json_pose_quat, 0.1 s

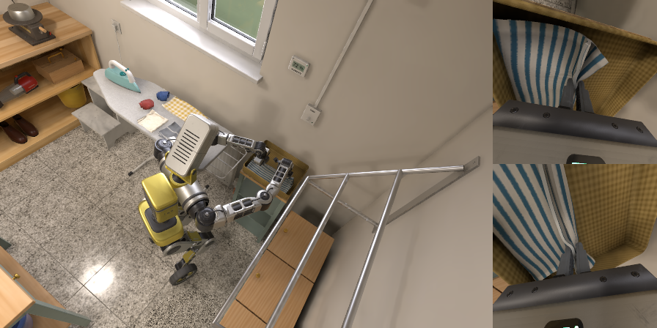R 679 -144 855, 35 2 -94, 88 35 33, 7. L 617 9 855, 37 -4 -93, 87 35 33, 7. Base. Camera -237 -609 2195, 45 40 -80, 81 -56 18
{"right": {"position": [0.679, -0.144, 0.855], "rotation": [0.139, 0.561, 0.808, 0.109], "gripper": 0.007}, "left": {"position": [0.617, 0.009, 0.855], "rotation": [0.165, 0.562, 0.805, 0.092], "gripper": 0.007}, "base": [0.000, 0.000, 0.000]}

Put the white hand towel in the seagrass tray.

{"right": {"position": [0.688, -0.140, 0.843], "rotation": [0.151, 0.560, 0.805, 0.127], "gripper": 0.005}, "left": {"position": [0.627, 0.013, 0.843], "rotation": [0.178, 0.565, 0.798, 0.109], "gripper": 0.005}}
